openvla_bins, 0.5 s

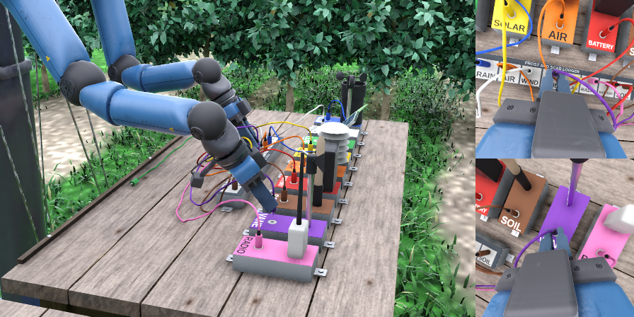R 62 89 1226, 54 72 45, 30 33 -89, 12. L 40 -38 1573, 54 83 13, -28 32 -90, 12. Base. Camera 582, 1 -94 -34

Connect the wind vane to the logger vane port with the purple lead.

128 136 131 128 128 128 0 126 138 135 128 128 128 0 128 128 128
